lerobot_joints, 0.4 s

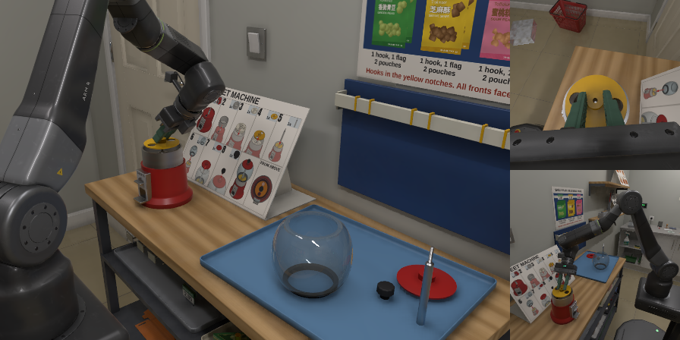R joints -26 44 71 51 64 79, 528 359 179, -18 69 -70, 97 25 0, 23. Torso joints 455. Base. Camera -74 -699 560, 61 70 -37, 75 -66 0
{"j1.pos": -26.4, "j2.pos": 43.7, "j3.pos": 71.4, "j4.pos": 50.5, "j5.pos": 64.4, "j6.pos": 78.8, "grip.pos": 21, "t1.pos": 454.9, "forward.pos": 0.0, "left.pos": 0.0, "turn_left.pos": 0.0}

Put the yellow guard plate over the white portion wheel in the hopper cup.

{"j1.pos": -26.3, "j2.pos": 44.4, "j3.pos": 71.8, "j4.pos": 50.9, "j5.pos": 63.7, "j6.pos": 77.8, "grip.pos": 0, "t1.pos": 454.9, "forward.pos": 0.0, "left.pos": -0.2, "turn_left.pos": 0.0}
